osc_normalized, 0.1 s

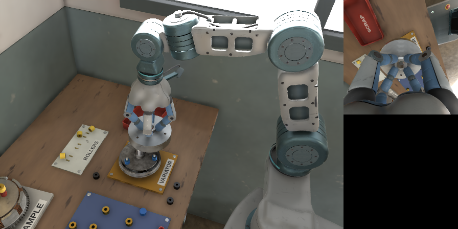R 463 -52 148, 0 0 -100, -47 88 0, 26, tips 0 -22 157, 23 0 157, 0 23 156, -22 0 157. Camera 130 449 764, 34 -64 -69, -86 -52 5

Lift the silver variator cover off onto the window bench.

[-0.034, -0.123, -0.046, 0.000, 0.000, 0.000, 0.86, 0.000, 0.000, 0.000, 0.000, 0.000, 0.000, 0.000, 0.000, 0.000, 0.000, 0.000, 0.000]
